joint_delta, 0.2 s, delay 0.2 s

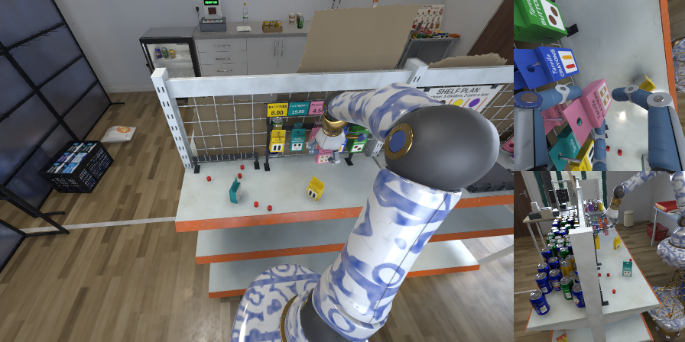R joints 43 18 33 102 -27 45 -127, 547 -173 176, 29 -22 -93, -60 72 -36, 53, tips 0 -37 140, 25 14 140, -31 19 139. Torso joints 558. Base. Camera 19 142 682, 68 -8 -73, -11 -99 0

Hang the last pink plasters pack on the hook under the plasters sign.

R498540501457522487511485t500507498i500500500m505492497 B500500500
